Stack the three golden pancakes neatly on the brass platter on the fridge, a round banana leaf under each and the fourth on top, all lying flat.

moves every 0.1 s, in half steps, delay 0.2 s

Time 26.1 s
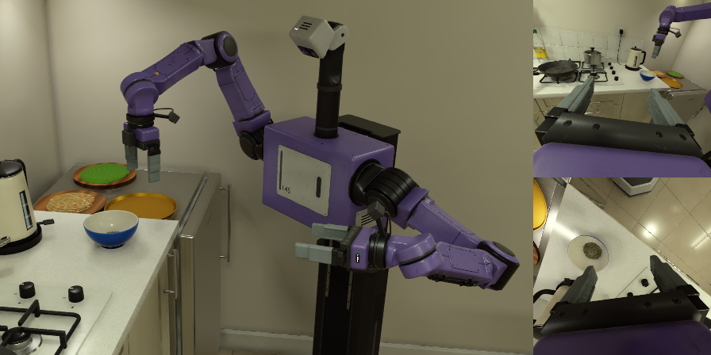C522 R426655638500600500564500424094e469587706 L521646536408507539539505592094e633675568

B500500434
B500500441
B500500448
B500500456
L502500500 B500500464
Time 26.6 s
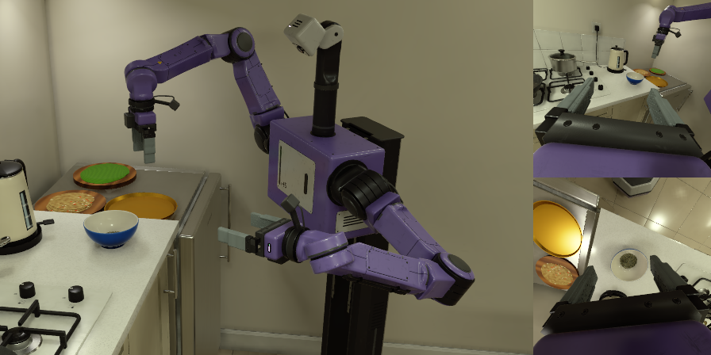C522 R421655671500600500544500410094e480587726 L488646549420507560560505580094e603675551

R500498498 B500500473
L504500498 B500500482
R500500496
hold
hold
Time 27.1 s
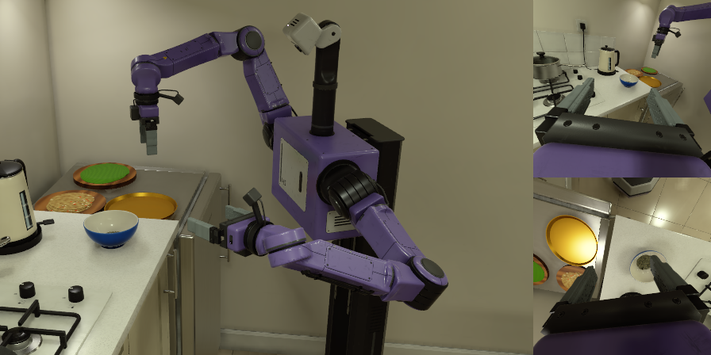C522 R422655685500600500534500406094e487587735 L476646556427507568569505573094e588675546

hold
hold
hold
hold
R498504498500494500500
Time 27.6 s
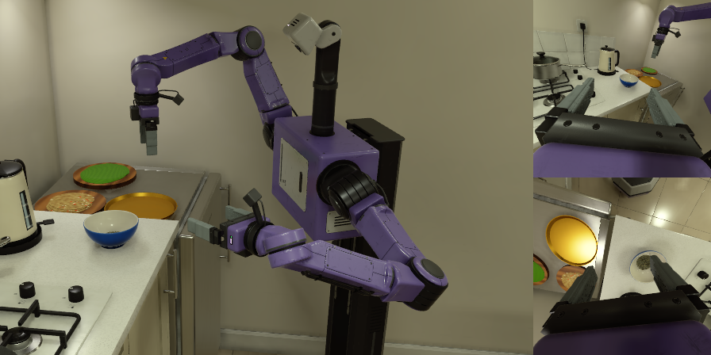C522 R422655684500600500534500406094e487588735 L476646556427507568568505573094e588675546

R493512493500484500500
R487524487498470500500e467518513
R478536482496454502500e452530522
R470548476494438504500e438542531
R462556473491426507500e428554534
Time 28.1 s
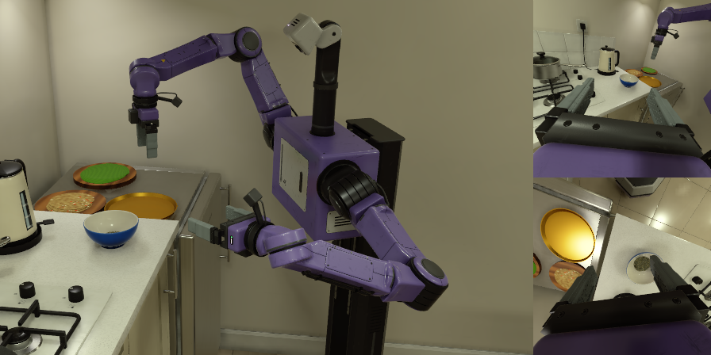C522 R420658683500600500545500411094e485589735 L476646556427507568568505573094e588675546

R453560470487416511500e423566540
R441564471483410515500e420582549
R430564478482408524500e422596556
R417562491480408530500e429612564
R400560510481410540500e442624573
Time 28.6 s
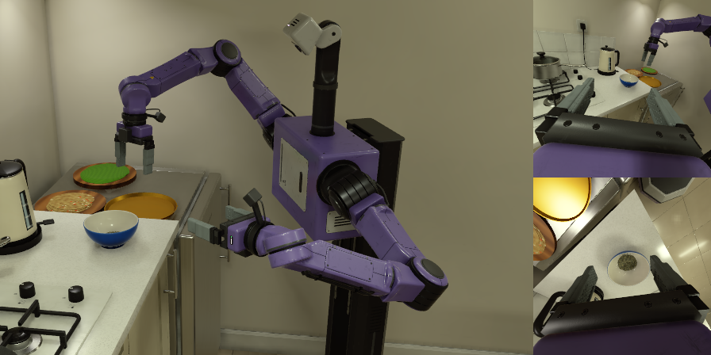C522 R411670676496599490588499452094e470601743 L476646556427507568568505573094e588675546

R387558537484416547500e458630580
R373556572491424557500e481628586
R365554615501436562500e501626588
R364554661515446567500e521620591
R372550705532456568500e541608591
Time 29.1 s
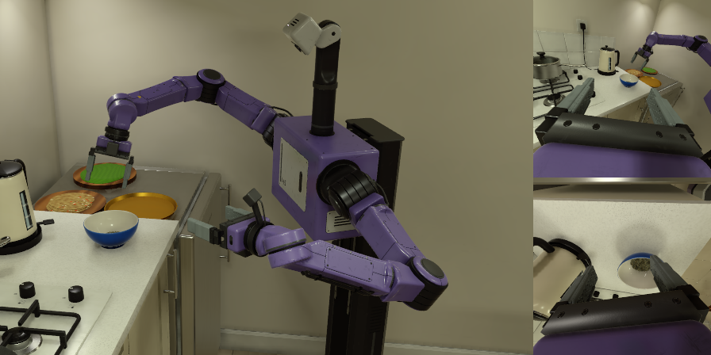C522 R387683683477593471595528513094e458627758 L476646556427507568568505573094e588675546

R389546744547464564500e555594588
R412534774561470559500e569574585
R437520792572476552500e578554576 Le500498500
R465502794582482544500e582534568
R491484782587486533500e581518558
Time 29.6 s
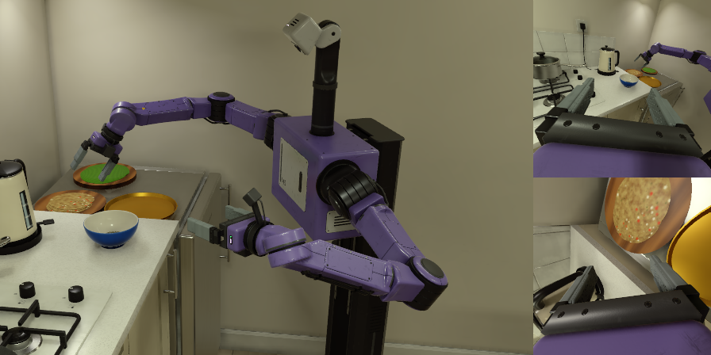C522 R363693731444581484564555553094e466649777 L476646556427507568568505573094e588675546

R509468758586488523500
R522456725579490514500
R527450688571494508500e554492528
R528452648558496503500e542492519
R522460605544498500500e529492514
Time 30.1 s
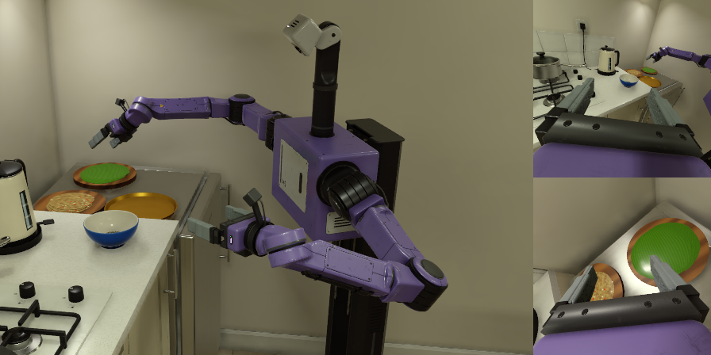C522 R362688788428565523547523585094e483654789 L476646556427507568568505573094e588676546

R515474563528498500500e519490509 Le500498500
R506486530514500501500
hold
hold
hold
